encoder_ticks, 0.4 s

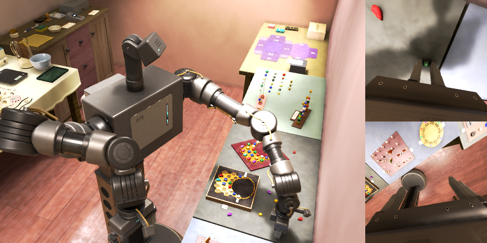R joints -25 140 34 112 -69 39 146, 447 -382 404, 0 0 -100, 0 -100 0, 110. L joints 84 8 -120 51 -62 13 -20, 636 182 16, 0 0 -100, 37 -93 0, 21. Torso joints 831. Camera 898 -715 1206, -52 61 -60, 75 66 0
1763,3639,2440,3326,1266,2495,3710,110,3000,2136,686,2628,1345,2201,1820,21,831

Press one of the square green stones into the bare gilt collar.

1763,3639,2440,3326,1266,2495,3710,110,3000,2137,688,2628,1343,2200,1826,0,831
